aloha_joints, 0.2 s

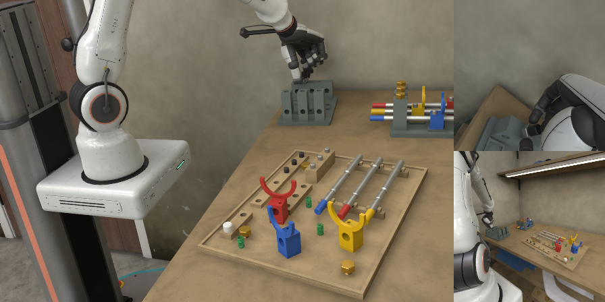R joints -49 18 105 21 26 -66, 445 513 67, 21 -4 -98, 13 99 -2, 15, tips 24 41 155, 24 92 156, 9 62 105, -14 56 92, -30 56 84. Torso joints 429. Base. Camera 766 -903 541, -36 83 -42, 93 34 -13
[-0.862, 0.317, 1.838, 0.372, 0.447, -1.160, 0.11, 0.024, 0.041, 0.155, 0.024, 0.092, 0.156, 0.009, 0.062, 0.105, -0.014, 0.056, 0.092, -0.030, 0.056, 0.084, 0.429, 0.000, 0.000, 0.000]

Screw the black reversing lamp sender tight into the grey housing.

[-0.820, 0.344, 1.797, 0.522, 0.580, -1.518, 0.11, 0.024, 0.041, 0.155, 0.024, 0.091, 0.157, 0.009, 0.062, 0.105, -0.015, 0.057, 0.094, -0.030, 0.057, 0.084, 0.429, 0.000, 0.000, 0.000]
